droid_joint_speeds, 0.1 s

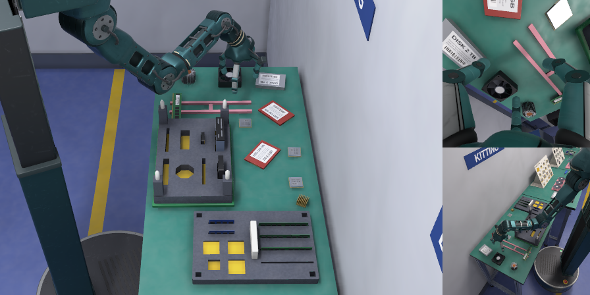R joints -25 29 79 -19 -73 -151, 564 185 81, 0 1 -100, -100 9 0, 103, tips 0 -60 153, 52 30 153, -51 30 153. Torso joints 731. Base. Camera -128 -1233 1351, 29 64 -71, 92 -40 1

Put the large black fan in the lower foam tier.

[-0.25, 0.21, -0.54, 0.14, 0.41, -0.15, 0.30, 0.000, 0.000, 0.000, 0.000, 0.000, 0.000, 0.000, 0.000, 0.000, 0.000, 0.000, 0.000, 0.00]
